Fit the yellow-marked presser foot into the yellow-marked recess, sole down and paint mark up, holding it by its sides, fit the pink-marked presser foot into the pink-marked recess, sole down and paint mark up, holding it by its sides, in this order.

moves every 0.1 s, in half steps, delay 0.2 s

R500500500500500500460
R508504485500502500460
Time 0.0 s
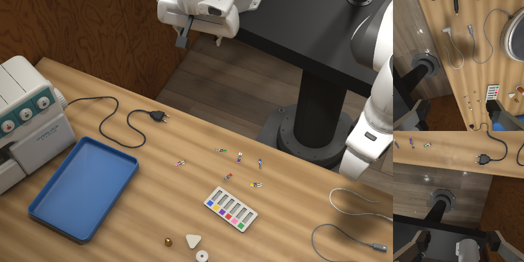C556 R483733471500600498407501537080e509637580 L570733380497600500433498426080e643639466

R518510460498504501460
R531518433496510501500
R541524416495520504460
R545528409493528504480
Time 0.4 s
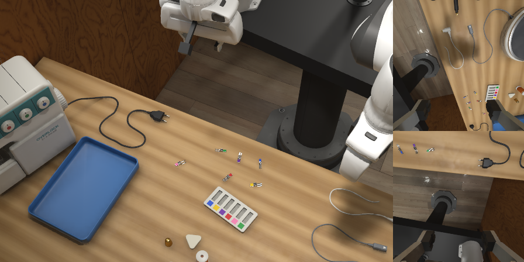C556 R486735465500600498408501539057e508637576 L570733380497600500433498426080e643639466

R545532407489532507500
R542534412489534507500
R543534415489534507500
R538532421490534509500
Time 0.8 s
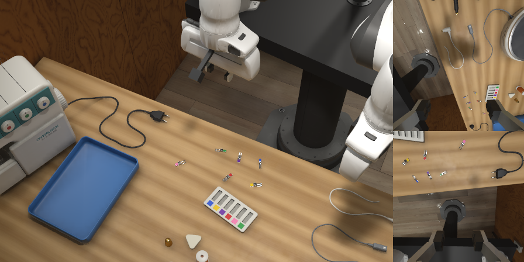C556 R496741445495600493419500559032e505641559 L570733380497600500433498426080e643639466

R536532426490534509500
R534534428490534509500
R533536431491534511500
R533536433492534510500
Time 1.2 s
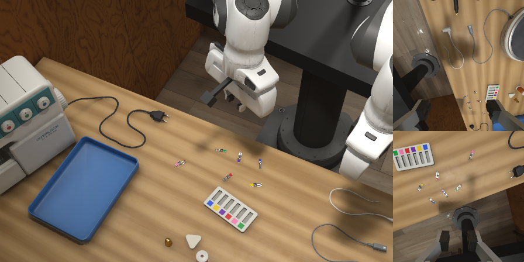C556 R505749428486599490439500579026e505648543 L570733380497600500433498426080e643639466

R529536434492534510500
R526538437493536512500
R527542439495536514500
R525546439497534513500
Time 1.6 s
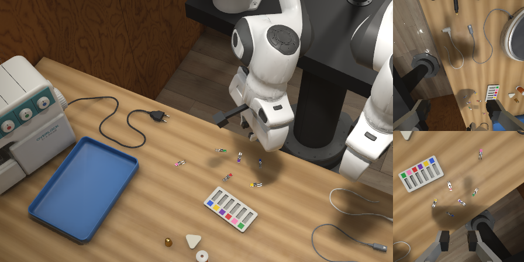C556 R512757413476597490463500593026e509659528 L570733380497600500433498426080e643639466

R521550440497532511500
R514536459496522509500
R506516484
hold
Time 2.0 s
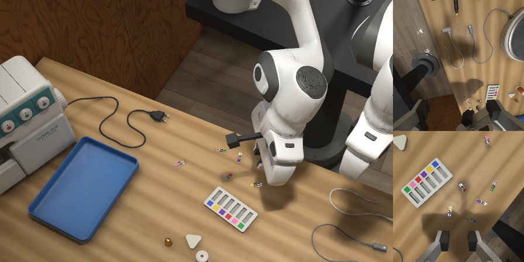C556 R517767400467594497488499599026e516677515 L570733380497600500433498426080e643639466

R498498501498500501500
hold
hold
R499502498 L504500501
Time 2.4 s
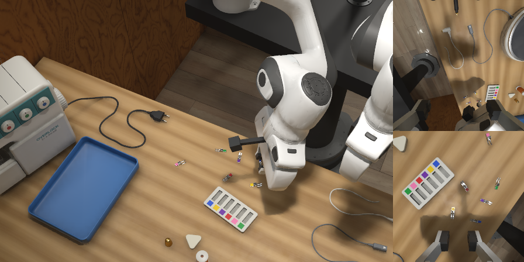C556 R517768399465594496490500599026e517680513 L570733380497600500433498426080e643639466

R498508499 L525498501500494500500
R495514497501502502500 L552496500500486500500
R495526491501508502500 L579496501500482500500
R496538487501510502500 L594500501500482500500
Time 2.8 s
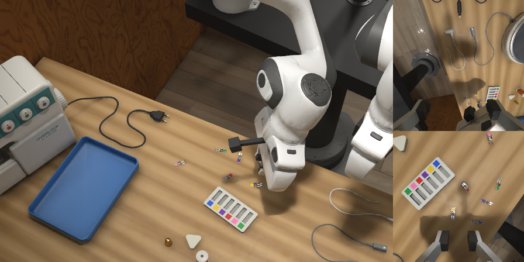C556 R517769399465594496490500599026e517680513 L574733380497600500436498423080e645639467

R492540488501510504500 L584500502500484500500
R494534487499510504500 L565500503500490500500
R495524491 L542500503
R497514497500502500500 L525498501501498498500
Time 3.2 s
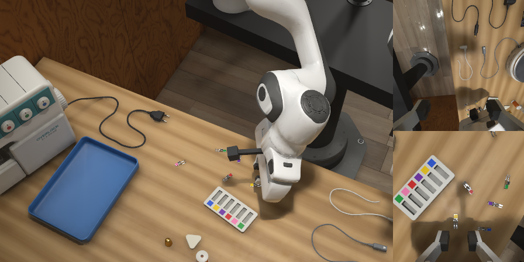C556 R516777396463593500498499600026e518688509 L592732381496600499446497416080e652637475

L508500500
hold
L500500500500500500500
R500500500
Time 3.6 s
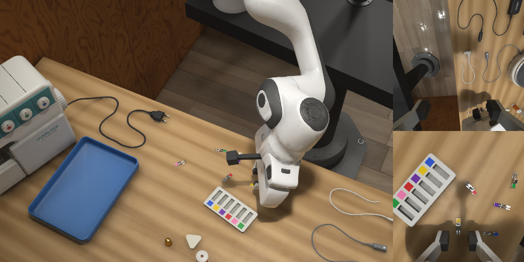C556 R515779395462593500500500600026e518692508 L597732381497600499447498415080e655637477

hold
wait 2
R496512499
R492522500
R490526501
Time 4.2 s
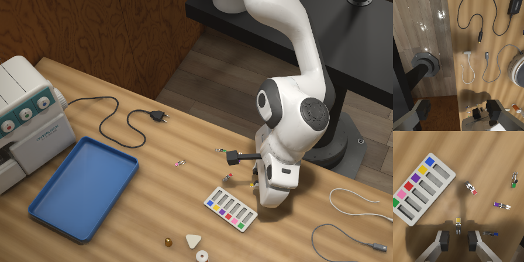C556 R515779395462593500500500600026e518692508 L597732381497600499447498415080e655637477

R493518498
R496512499
R496510501
hold
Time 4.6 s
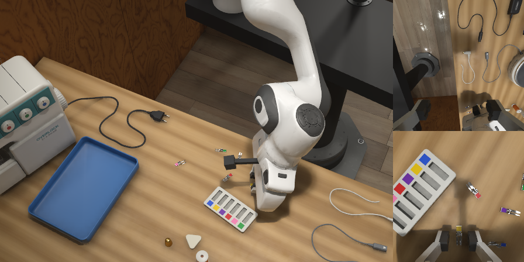C556 R513784395462593500500500600026e518695507 L597732381497600499447498415080e655637477

hold
hold
R500500500500500500481
hold
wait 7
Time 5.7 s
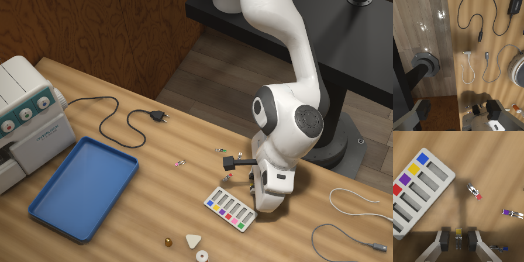C556 R513785395462593500500500600026e518695507 L597732381497600499447498415080e655637477

hold
hold
R500500500500500500497
hold
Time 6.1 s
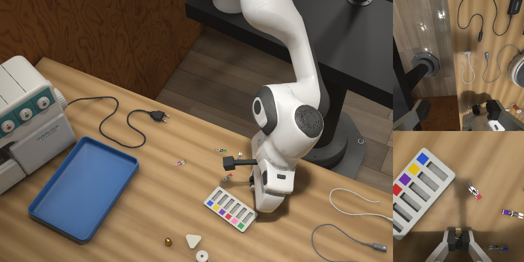C556 R513785395462593500500500600008e518695507 L597732381497600499447498415080e655637477

hold
R493484496500492500500
R485470492500482500500
R475468486498474501500
R472480483500468500500
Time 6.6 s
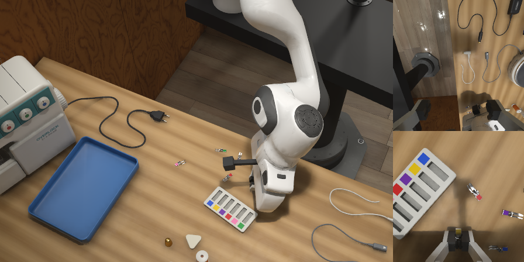C556 R512784395462593499497499600008e517694507 L597732381497600499447498415080e655637477

R470488483500466500500
R470490481500466500500
R472494483500466500500
R470498483499466498500
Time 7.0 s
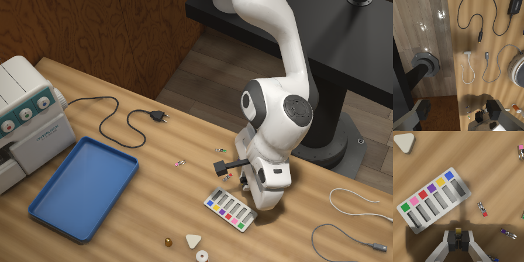C556 R507779392463592490473500596008e513690508 L597732381497600499447498415080e655637477

R470500483498466499500
R470500481498466501500
R472504483500466500500
R470508483499468498500
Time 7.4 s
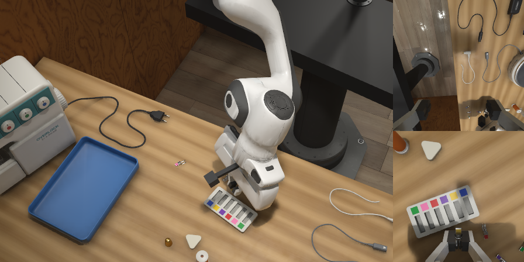C556 R500778387467592480448500586008e508689508 L597732381497600499447498415080e655637477

R475512484499472498500
R482512488500478500500
R490512492500486500500
R493512496499494498500
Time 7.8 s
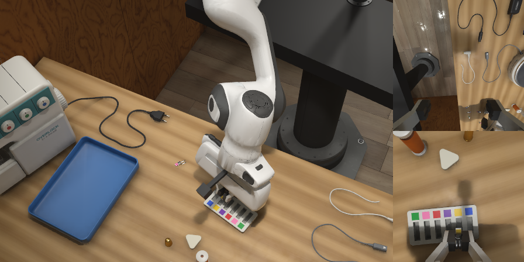C556 R494780384473593473428500570008e502691508 L597732381497600499447498415080e655637477

hold
R500502500498500501500
hold
hold
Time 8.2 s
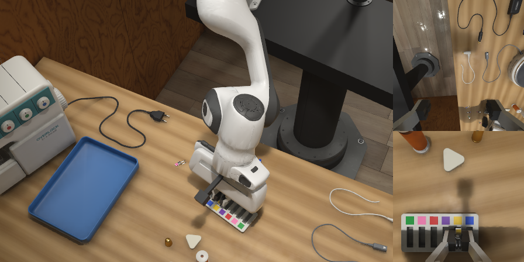C556 R492782383476593472424500565008e500694507 L597732381497600499447498415080e655637477

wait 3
R500502500
R501504502500502500500
R501506502
R502506499
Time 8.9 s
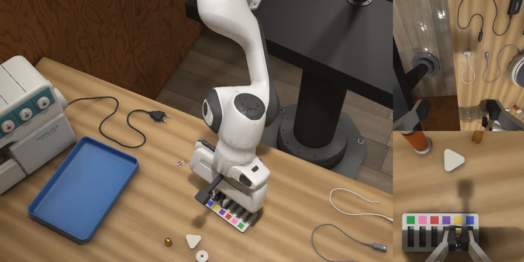C556 R493782383475592471424500565008e500693507 L597732381497600499447498415080e655637477

R500506500
R500504500
R500502500
hold
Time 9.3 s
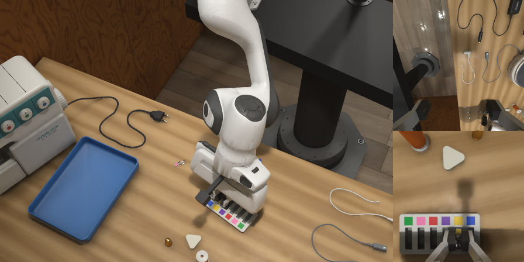C556 R493783383475592471424500565008e500694507 L597732381497600499447498415080e655637477

hold
hold
R500500500500500500509
hold
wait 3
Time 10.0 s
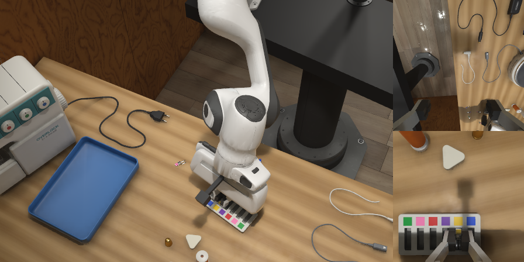C556 R493784383475592471424500565010e500694507 L597732381497600499447498415080e655637477

hold
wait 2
R492480510500504500509e506478507
R482462524500510500500
R468456540500518500500
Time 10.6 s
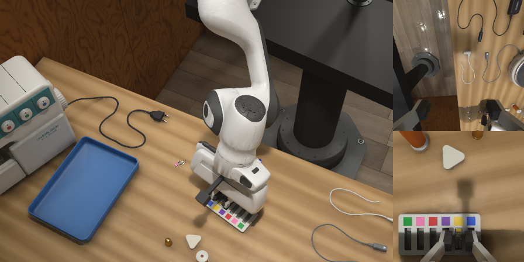C556 R493784383475592471424500565017e500694507 L597732381497600499447498415080e655637477

R454472560502526499500
R445482571502532499500
R445488571502532499500
R443500570502532499500
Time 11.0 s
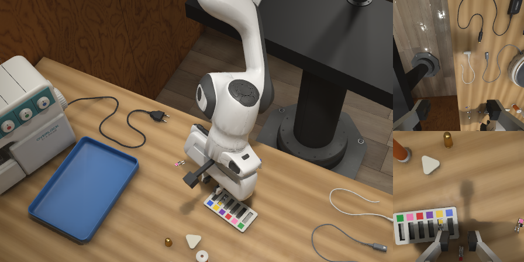C556 R486776392472592475434500575026e500682512 L597732381497600499447498415080e655637477

R444508567502530499500
R451514555502526499500
R461518540502520501500
R475518523502510501500
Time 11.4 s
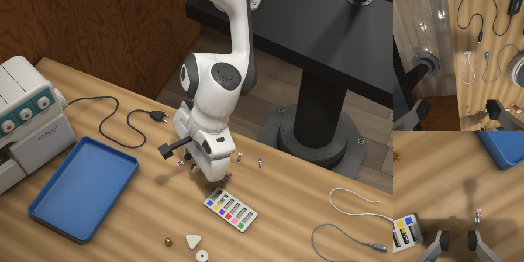C556 R474775407467593482454501589026e498672518 L597732381497600499447498415080e655637477

R488514510500504500500
R494508502
hold
hold
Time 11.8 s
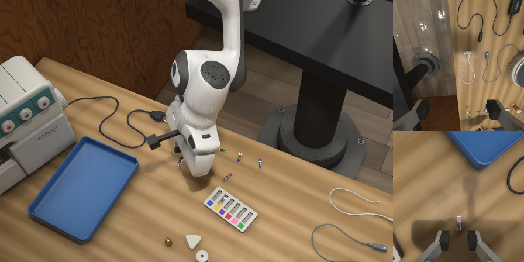C556 R467779413465593485463501593026e497671519 L597732381497600499447498415080e655637477

hold
hold
R498510499
R493520498
R491526496
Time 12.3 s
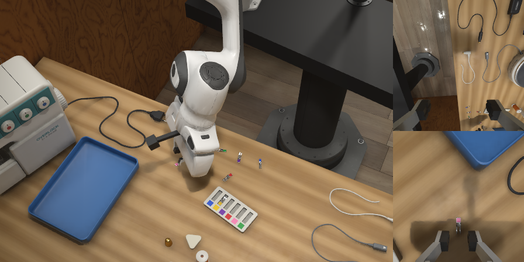C556 R467779413465593486463500593026e497671519 L597732381497600499447498415080e655637477

R491522496
R495516497
R496510499
hold
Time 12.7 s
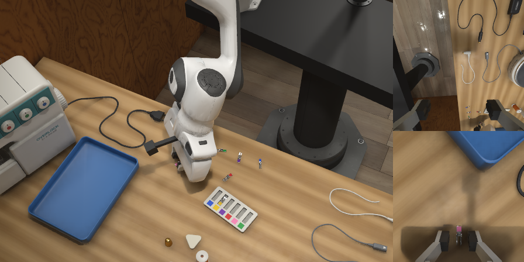C556 R465784412465593486463500593026e496674517 L597732381497600499447498415080e655637477

hold
hold
R500500500500500500480
hold
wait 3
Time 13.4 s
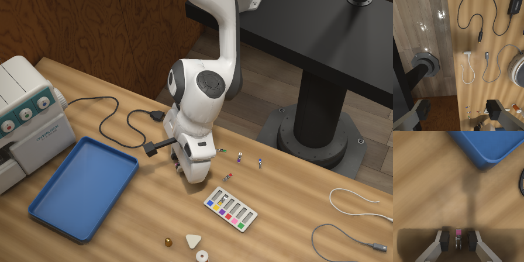C556 R465785412465593486463500593026e496675516 L597732381497600499447498415080e655637477

hold
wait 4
R510478491500496500500
R523458477500492500500
R542452455500486500500
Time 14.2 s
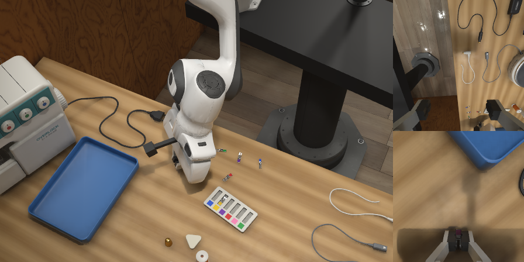C556 R465785412465593486463500593007e496675516 L597732381497600499447498415080e655637477

R558466440502480499500
R568478431500476500500
R570484429500474500500
R570494429500474500500
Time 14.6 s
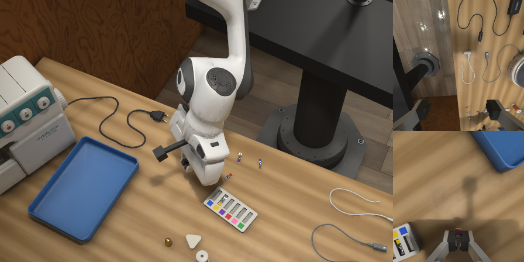C556 R474776403467593483453500588007e498675516 L597732381497600499447498415080e655637477

R572502428498474501500
R572510428498474501500
R568518429498474501500
R555526443498480501500
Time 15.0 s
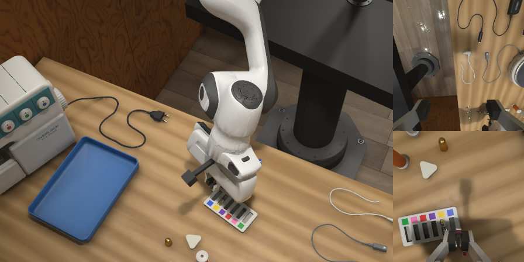C556 R490774387471593477436499577007e501686510 L597732381497600499447498415080e655637477

R539530460498486501500
R523526477498492501500
R509520489
R501510496
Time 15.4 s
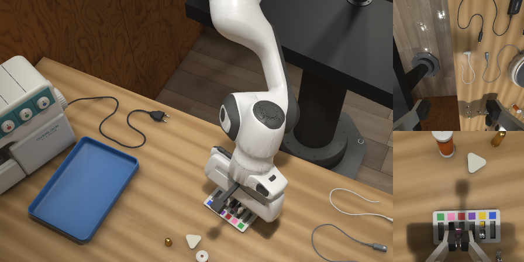C556 R502779375475593473425499566007e506704504 L597732381497600499447498415080e655637477

hold
R500502500498498501500
hold
hold
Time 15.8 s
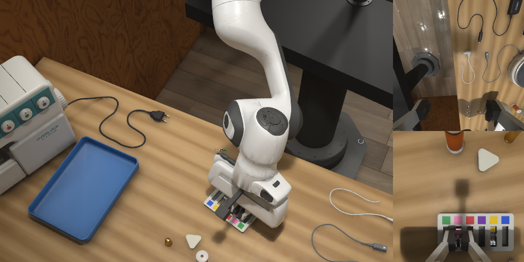C556 R503782373475593472424499565007e507708503 L597732381497600499447498415080e655637477

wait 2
R500502500
R500504500
R500506500
R500506500
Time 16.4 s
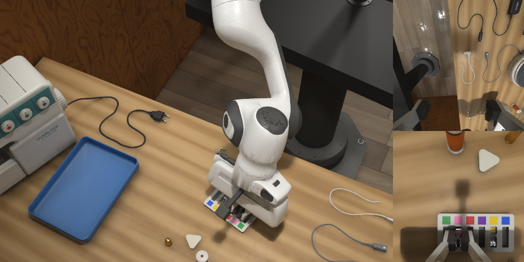C556 R503782373475593471423500564007e506708503 L597732381497600499447498415080e655637477

R500504500
R500504500
hold
hold
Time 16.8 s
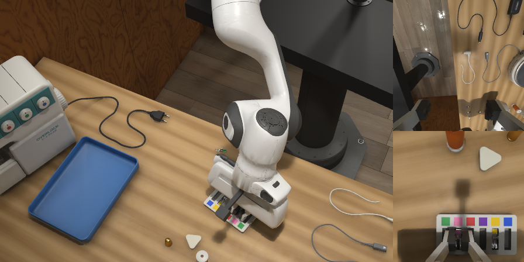C556 R503783373475593471423500564007e506708503 L597732381497600499447498415080e655637477

hold
R500500500500500500509
hold
hold
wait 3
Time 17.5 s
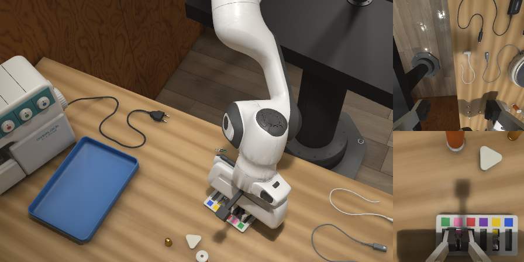C556 R503784373475593471423500564007e506709503 L597732381497600499447498415080e655637477

hold
hold
R501480502500500500523
R500460506
R499442513
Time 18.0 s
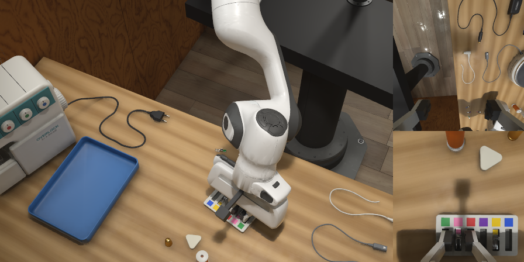C556 R503784374475593471423500564027e506709503 L597732381497600499447498415080e655637477

R501440525
R500436529
R500436531
R501448527
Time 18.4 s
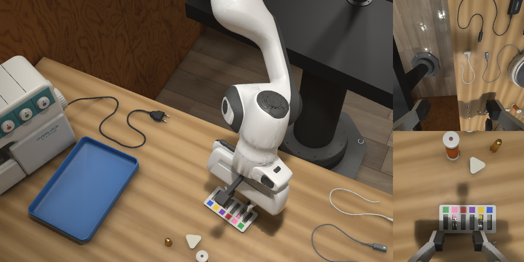C556 R503771377475592471423500564039e505696506 L597732381497600499447498415080e655637477

R501460520
R502474514
R500484508e506484507
R499492502
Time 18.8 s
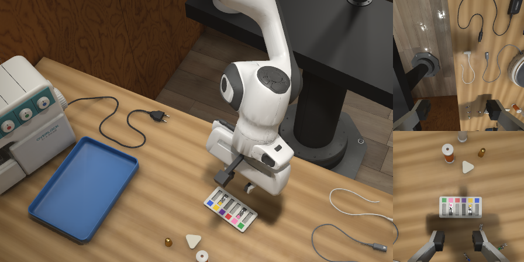C556 R504760383475592471423500564039e504683511 L597732381497600499447498415080e655637477

hold
hold
hold
hold
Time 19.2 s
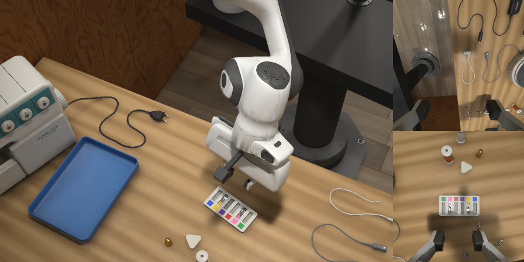C556 R503759383475593471423500564039e505680512 L597732381497600499447498415080e655637477

hold
hold
hold
hold
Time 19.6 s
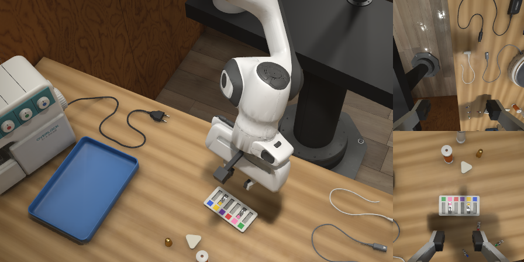C556 R503759383475593471423500564039e505681512 L597732381497600499447498415080e655637477

hold
hold
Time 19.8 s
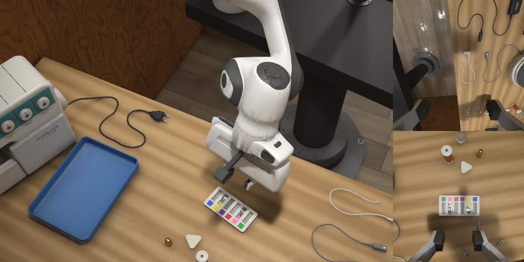C556 R503759383475593471423500564039e505681512 L597732381497600499447498415080e655637477

hold
hold
hold
hold
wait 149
done
